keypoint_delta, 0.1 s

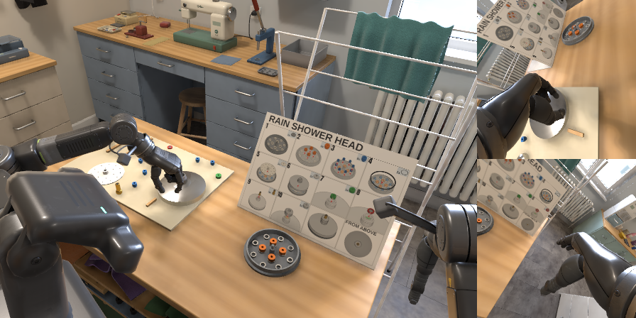R 329 493 373, 0 100 0, 55 0 84, 96, tips 15 -12 123, 21 106 124, 4 106 125, -13 107 122, -28 104 102. L -180 674 777, 0 100 0, -100 0 -4, 14, tips 15 -26 125, 15 -68 125, 7 -44 74, -10 -40 66, -21 -39 60. Base. Camera 748, 2 58 81, 100 -3 0

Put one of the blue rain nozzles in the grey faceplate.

R500500500 L449501535502499499493500501t500501500i500500500m500500500r500500500l500500500 B500500500
